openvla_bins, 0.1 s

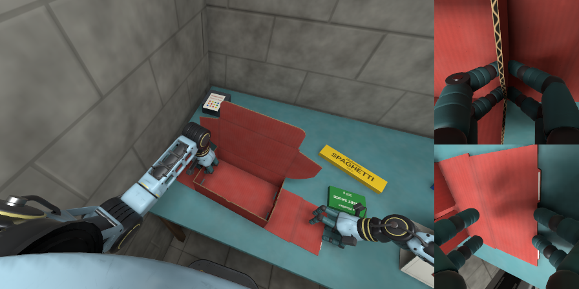R 341 273 651, -51 26 82, 64 76 16, 56, tips 19 -36 119, 19 36 119, -19 39 120, -19 -37 119. L -42 90 766, 10 53 84, -87 -37 33, 0, tips 18 7 130, 19 -6 129, -19 -7 129, -19 6 128. Base. Head 17 54. Camera 1512, 0 -59 -80

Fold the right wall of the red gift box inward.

128 127 128 120 123 131 132 128 128 128 128 128 128 128 128 128 128 128 128 128 128 128 128 128 128 0 128 128 128 128 128 128 128 128 128 128 128 128 128 128 128 128 128
